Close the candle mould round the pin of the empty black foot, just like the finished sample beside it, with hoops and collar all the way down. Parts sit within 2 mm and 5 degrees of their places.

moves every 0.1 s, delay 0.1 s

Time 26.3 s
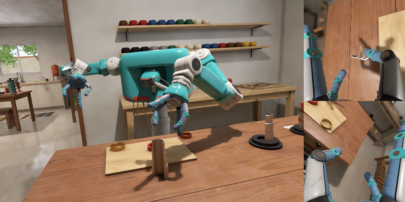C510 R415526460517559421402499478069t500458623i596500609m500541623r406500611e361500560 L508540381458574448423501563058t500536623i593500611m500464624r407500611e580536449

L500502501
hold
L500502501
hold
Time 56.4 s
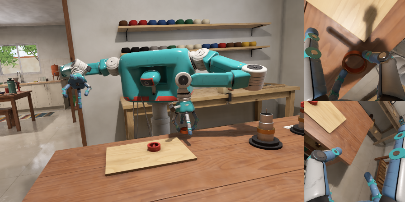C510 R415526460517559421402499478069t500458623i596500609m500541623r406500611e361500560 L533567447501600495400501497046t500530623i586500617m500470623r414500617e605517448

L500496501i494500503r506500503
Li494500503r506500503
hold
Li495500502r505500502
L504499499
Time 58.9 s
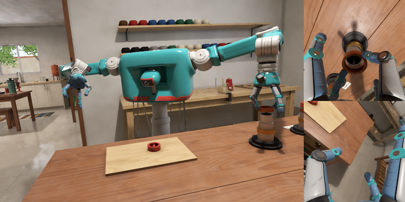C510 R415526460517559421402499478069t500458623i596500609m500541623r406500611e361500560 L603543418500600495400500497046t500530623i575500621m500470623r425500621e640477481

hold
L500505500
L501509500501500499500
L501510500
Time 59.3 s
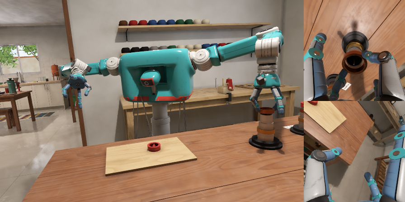C510 R415526460517559421402499478069t500458623i596500609m500541623r406500611e361500560 L603545418501600496400500497046t500530623i575500621m500470623r425500621e640478481

L500509500
L500513501
L500517501
L500517501
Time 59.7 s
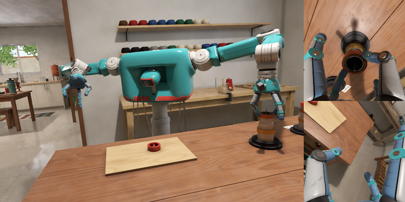C510 R415526460517559421402499478069t500458623i596500609m500541623r406500611e361500560 L603550418501600496400501497046t500530623i575500621m500470623r425500621e640481480

L500513501
L500507501
hold
L501503500
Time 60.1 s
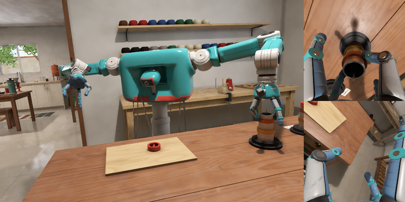C510 R415526460517559421402499478069t500458623i596500609m500541623r406500611e361499560 L603553418501600496400501497046t500530623i575500621m500470623r425500621e640482479

hold
Lt500491497m500513496
L500503501t500497499m500504499
Lt500501500m500499500
Lt500502500m500498500
Lt500503500m500497500
Lt500504500m500496500
Lt500508500i509500495m500492500r491500495
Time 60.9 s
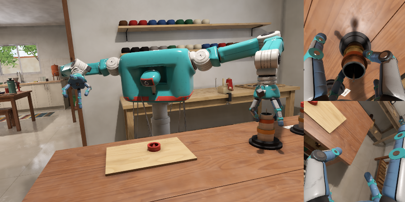C510 R415526460517559421402499478069t500458623i596500609m500541623r406500611e361500560 L603554418501600496400501497053t500533623i575500621m500467623r425500621e640482479

Li514500492r486500492
Lt500506500
Li513500492r487500492
L500500500i509500494r491500494
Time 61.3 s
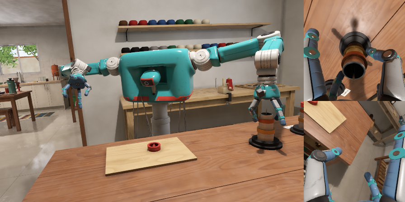C510 R415526460517559421402499478069t500458623i596500609m500541623r406500611e361500560 L603554418501600496400501497066t500540623i589500614m500460623r411500614e640482479

L500494500500501500500i506500495r494500495
L498486499500503500500i503500497r497500497
L488479497500505500500
L477477494500507501500i502500498r498500498
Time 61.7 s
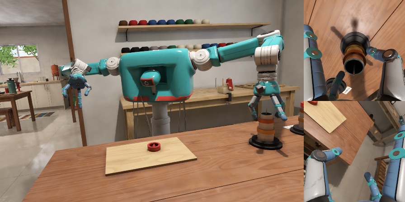C510 R415526460517559421402499478069t500458623i596500609m500541623r406500611e361499560 L601547417501600496400501501067t500541623i593500611m500460623r407500611e640481479

L464486489500509501500i502500498r498500498e490515478
L455497486500511500500i502500498r498500498e483525467
L450505484500511500500e477530462
L449509485500511500500i502500498r498500498e473526463
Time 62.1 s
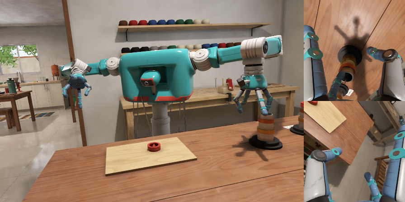C510 R415526460517559421402499478069t500458623i596500609m500541623r406500611e361499560 L582544411499600496401500516067t500541623i592500612m500460623r408500612e633491466

L450511485499511500500i504500496r496500496e470522466
L450510486499511500500e466523468
L450510488500511500500e463519470
L450511492500511500500
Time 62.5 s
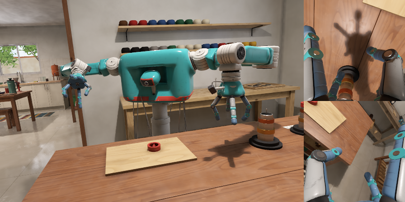C510 R415525460517559421402499478069t500458623i596500609m500541623r406500611e361499560 L560548405499600496405500532067t500541623i592500612m500460623r408500612e618500452

L449511497499510501500
L448511501499511501500
L449511507499511500500
L449510510499511500500
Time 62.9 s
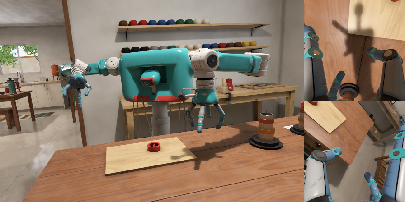C510 R415526460517559421402499478069t500458623i596500609m500541623r406500611e361499560 L537552406498600496412501548067t500541623i592500612m500460623r408500612e601506443

L450510512500511501500
L450510514500510501500
L450510514500510501500
L450511514500511501500
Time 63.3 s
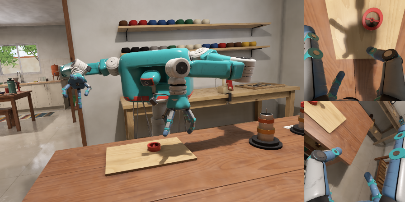C510 R415526460517559421402499478069t500458623i596500609m500541623r406500611e361499560 L515556411497600496421500561067t500541623i592500612m500460623r408500612e585509439

L455512512499510500500
L463513510499508500500
L475515508500506501500
L486514504500504501500
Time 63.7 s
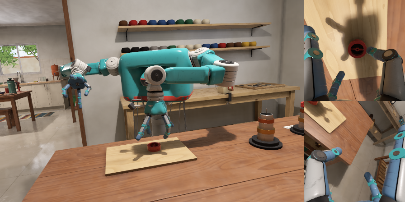C510 R414526460517559421402499478069t500458623i596500609m500541623r406500611e361499560 L499562416497600496429500571067t500541623i592500612m500460623r408500612e570512438

L495509502
hold
hold
L500501501
L500502501
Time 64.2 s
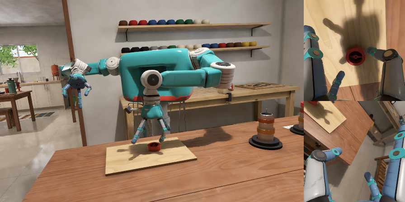C510 R415526460517559421402499478069t500458623i596500609m500541623r406500611e361499560 L497564416496600496430500572067t500541623i592500612m500460623r408500612e569513439

L500507501
L500512502
L500516502
L500517502499500499500
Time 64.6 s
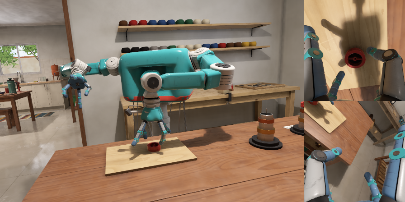C510 R415526460517559421402499478069t500458623i596500609m500541623r406500611e361499560 L497568416496600496430500572067t500541623i592500612m500460623r408500612e569515439

L500515501
L500511501
L501506501
hold
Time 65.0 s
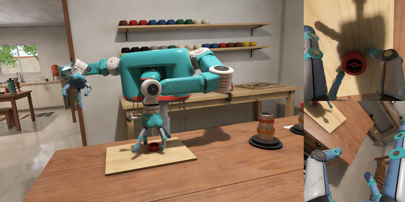C510 R415526460517559421402499478069t500458623i596500609m500541623r406500611e361499560 L497572417497600496430501572067t500541623i592500612m500460623r408500612e568517440

hold
hold
L500500500
L501500500
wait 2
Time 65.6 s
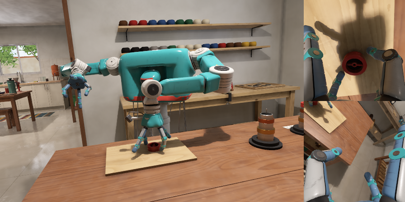C510 R415526460517559421402499478069t500458623i596500609m500541623r406500611e361499560 L497572416497600496430501572067t500541623i592500612m500460623r408500612e569517440

hold
Lt500495500m500505500
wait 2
Lt500496500m500504500
Lt500496500m500504500
Lt500496500m500504500
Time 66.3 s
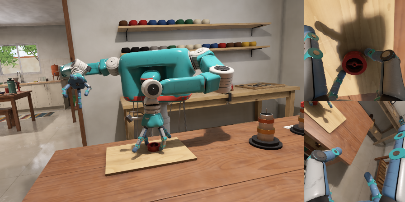C510 R415526460517559421402499478069t500458623i596500609m500541623r406500611e361499560 L497572416497600496430501572056t500535623i592500612m500465623r408500612e569517440

Lt500496500m500504500
Lt500496500m500504500
Lt500496500m500504500
Lt500496500m500504500
L500498501t500498499m500504499
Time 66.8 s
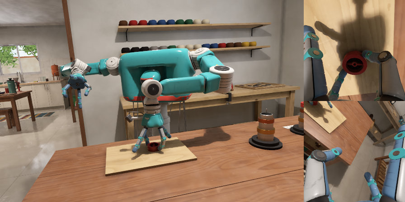C510 R415526460517559421402499478069t500458623i596500609m500541623r406500611e361499560 L497572416497600496430501572047t500530623i592500612m500469623r408500612e569517440

L500495501t500493498i502500498m500511497r498500498
L500490500t500489496i499500501m500517494r501500501
L500486500i496500503r504500503
L500484501t500488496i496500503m500517494r504500503
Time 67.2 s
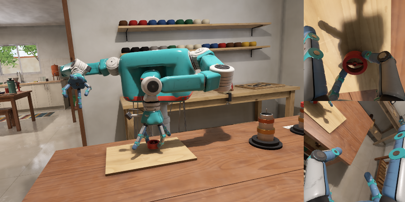C510 R415526460517559421402499478069t500458623i596500609m500541623r406500611e361499560 L497568416497600496430501572044t500529623i591500613m500471623r409500613e569515439

L501486501i496500503r504500503
L501491501i496500503r504500503
Li496500503r504500503
L500500501i498500501r502500501
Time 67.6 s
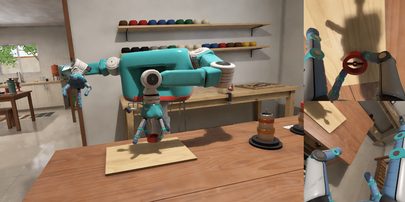C510 R415526460517559421402499478069t500458623i596500609m500541623r406500611e361499560 L497563417497600496430501572044t500529623i586500617m500471623r414500617e569512438

hold
hold
L506498501
L514494501
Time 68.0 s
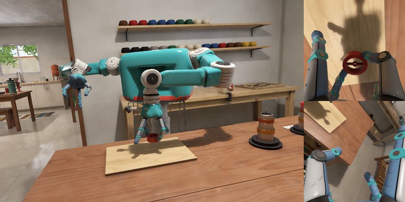C510 R415526460517559421402499478069t500458623i596500609m500541623r406500611e361499560 L498563417497600496430501572044t500529623i581500620m500471623r419500620e569512438

L524488501e523498500
L532483501
L539480501
L543478502
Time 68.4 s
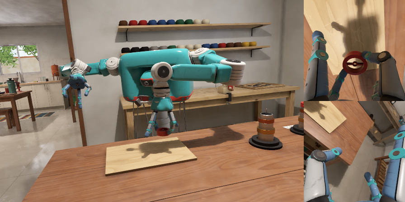C510 R415526460517559421402499478069t500458623i596500609m500541623r406500611e361500560 L511555417497600496430501572044t500529623i581500620m500471623r419500620e583509439

L545476502
L546476501
L546477501501500500500
L545477501
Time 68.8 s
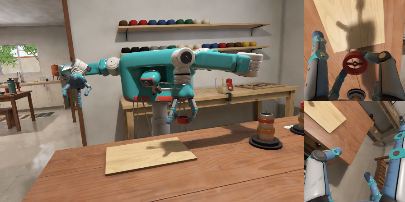C510 R415526460517559421402499478069t500458623i596500609m500541623r406500611e361500560 L531544417497600496430501572044t500529623i581500620m500471623r419500620e601502443

L545479502
L548482502
L549486501
L549490501
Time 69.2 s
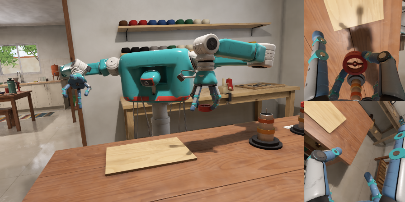C510 R415526460517559421402499478069t500458623i596500609m500541623r406500611e361500560 L552536417496600496430500572044t500529623i581500620m500471623r419500620e618495451

L551494502
L552498502
L551501502
L551502501501500500500
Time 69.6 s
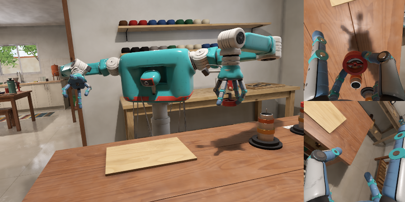C510 R415526460517559421402499478069t500458623i596500609m500541623r406500611e361500560 L572534417497600496430500572044t500529623i581500620m500471623r419500620e629490462

L550502501
L550503501
L546506501
L539509501
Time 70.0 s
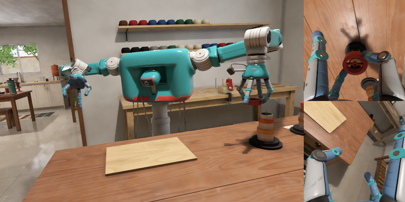C510 R415526460517559421402499478069t500458623i596500609m500541623r406500611e361500560 L596536417496600497430499572044t500529623i581500620m500471623r419500620e639479478

L526513501
L513514501
L504509501
hold
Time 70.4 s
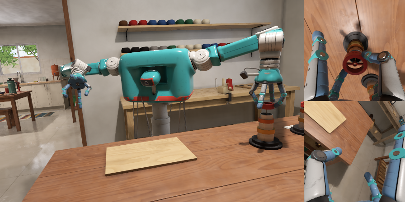C510 R415526460517559421402499478069t500458623i596500609m500541623r406500611e361500560 L603540417496600497430499572044t500529623i581500620m500471623r419500620e640477481

hold
L500505501
L500509501500500499500
L500509501
L500508501
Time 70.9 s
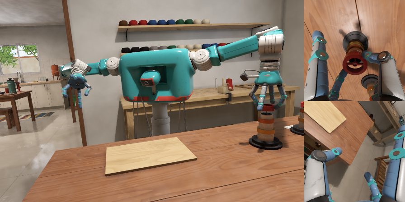C510 R415526460517559421402499478069t500458623i596500609m500541623r406500611e361500560 L603542417497600497430500572044t500529623i581500620m500471623r419500620e640477481

L500509501
L500511501
L500511500
L500509500
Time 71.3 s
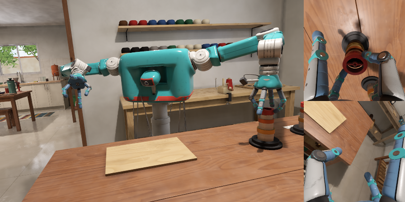C510 R415526460517559421402499478069t500458623i596500609m500541623r406500611e361500560 L603546417497600497430500572044t500529623i581500620m500471623r419500620e640479480

L500506501
hold
hold
Lt500491497i503500498m500513496r497500498
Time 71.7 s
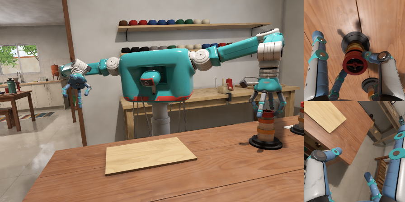C510 R415526460517559421402499478069t500458623i596500609m500541623r406500611e361500560 L603547417498600497430500572045t500529623i580500621m500470623r420500621e640479480

Lt500497499i501500499m500504499r499500499
Lt500501500i501500500m500499500r499500500
Lt500502500m500498500
Lt500503500m500497500
Lt500504500m500496500
Lt500510500i508500495m500490500r492500495
Lt500509500i508500494r492500494
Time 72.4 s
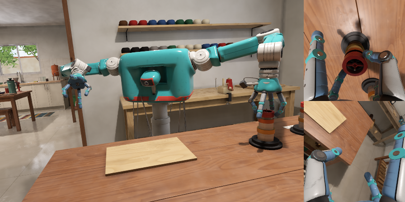C510 R415526460517559421402499478069t500458623i596500609m500541623r406500611e361500560 L603548418497600497430500572053t500533623i581500620m500467623r419500620e640480480

Lt500507500
Li507500495r493500495
L500500500i508500493r492500493
L500493502
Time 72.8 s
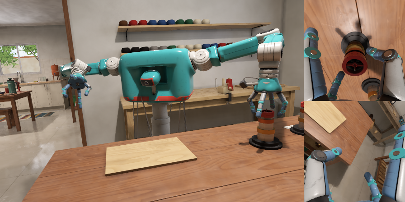C510 R415526460517559421402499478069t500458623i596500609m500541623r406500611e361500560 L603548418497600498430500572068t500541623i589500614m500459623r411500614e640480480

L499485506i504500497r496500497
L495478518
L492474529
L490475539
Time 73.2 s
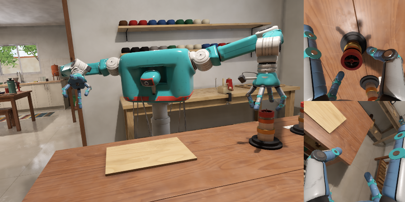C510 R415526460517559421402499478069t500458623i596500609m500541623r406500611e361500560 L601540423497600497430500572069t500541623i595500610m500459623r405500610e640471486

L488478545
L488481545
L489484540e492471534
L491489531e494482526
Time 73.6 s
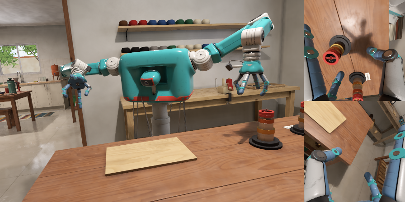C510 R415526460517559421402499478069t500458623i596500609m500541623r406500611e361500560 L597530441498600497430501572069t500541623i596500609m500459623r404500609e637455501

L494493521e496489518
L497497511
hold
hold
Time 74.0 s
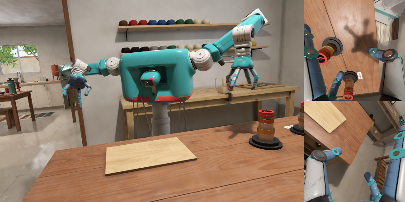C510 R415526460517559421402499478069t500458623i596500609m500541623r406500611e361500560 L594527449497600497430500572069t500541623i596500609m500459623r404500609e636452507

hold
hold
hold
hold
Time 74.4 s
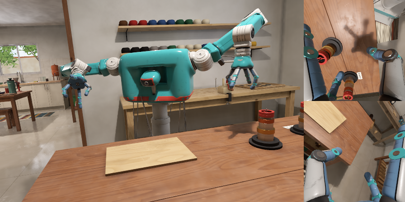C510 R415526460517559421402499478069t500458623i596500609m500541623r406500611e361500560 L594527449497600497430500572069t500541623i596500609m500459623r404500609e636452506

hold
hold
hold
hold
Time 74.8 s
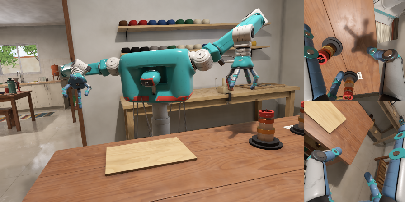C510 R415526460517559421402499478069t500458623i596500609m500541623r406500611e361500560 L594527449497600497430500572069t500541623i596500609m500459623r404500609e636452506

hold
hold
hold
hold
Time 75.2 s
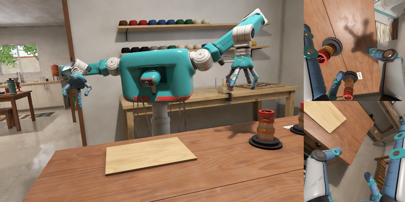C510 R415526460517559421402499478069t500458623i596500609m500541623r406500611e361500560 L594527449497600497430500572069t500541623i596500609m500459623r404500609e636452506

done
